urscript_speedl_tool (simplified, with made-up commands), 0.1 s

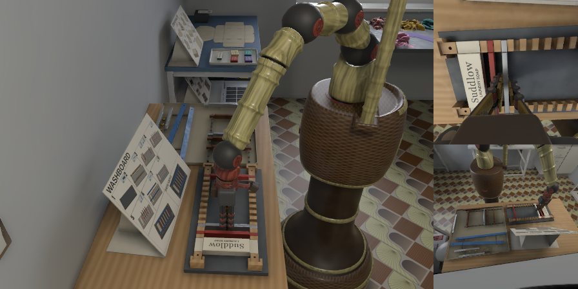R 23 895 803, 0 100 0, 5 0 100, 12. Base. Camera 950, -1 59 81, 100 1 0

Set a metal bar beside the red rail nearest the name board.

speedl(in_tool([0.004, 0.002, 0.005, 0.00, 0.00, 0.00]), a=5)
rq_move(205)
set_base([0.000, 0.000, 0.00])
